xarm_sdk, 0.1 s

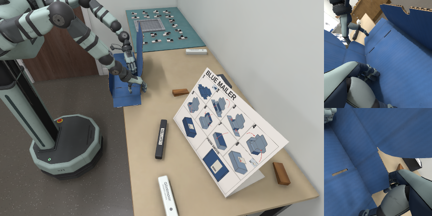R 601 -188 812, -1 -1 -100, 98 22 -1, 58, tips 13 5 105, 17 76 106, 3 75 105, -10 76 102. L 571 44 794, 1 -1 -100, -25 97 -1, 67, tips 12 2 104, 17 -78 105, 4 -77 104, -11 -79 102. Base. Camera 598 -1027 1511, 12 69 -71, 99 -16 1
right.set_servo_cartesian([601.3, -188.1, 812.0, -179.3, 0.5, 102.6])
right.set_gripper_position(614)
right.move_thumb(12.9, 4.6, 104.7)
right.move_index(17.1, 75.6, 105.6)
right.move_middle(3.4, 75.2, 105.2)
right.move_ring(-10.2, 76.0, 102.5)
left.set_servo_cartesian([570.6, 44.0, 793.9, -179.4, 0.4, -165.7])
left.set_gripper_position(705)
left.move_thumb(12.3, 1.6, 103.9)
left.move_index(17.3, -78.3, 105.3)
left.move_middle(3.5, -77.4, 104.5)
left.move_ring(-10.5, -79.5, 102.0)
base.move(0.0, 0.0, 0.0)

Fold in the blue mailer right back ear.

right.set_servo_cartesian([567.6, -176.7, 816.3, -179.3, 0.5, 103.1])
right.set_gripper_position(630)
right.move_thumb(12.9, 2.8, 104.7)
right.move_index(18.1, 75.6, 105.5)
right.move_middle(3.4, 75.4, 105.2)
right.move_ring(-10.3, 75.8, 102.5)
left.set_servo_cartesian([568.4, 46.8, 784.9, -180.2, 0.1, -165.5])
left.set_gripper_position(674)
left.move_thumb(12.9, -1.9, 105.0)
left.move_index(17.0, -77.7, 105.4)
left.move_middle(3.2, -77.6, 104.7)
left.move_ring(-10.6, -79.6, 102.2)
base.move(-0.1, -0.1, 0.0)
